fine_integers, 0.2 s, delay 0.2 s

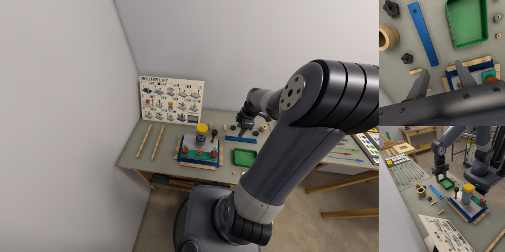R 458 -47 152, 0 1 -100, -100 0 0, 53. Base. Head 9 52. Camera 15 165 707, 61 9 -79, 15 -99 0
45777,-4708,15189,-22189,22206,95,5273,0,0,0,1504,9073

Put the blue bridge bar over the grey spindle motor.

49564,-8144,6141,-22220,22199,36,5273,-17,-14,-1,1483,9061
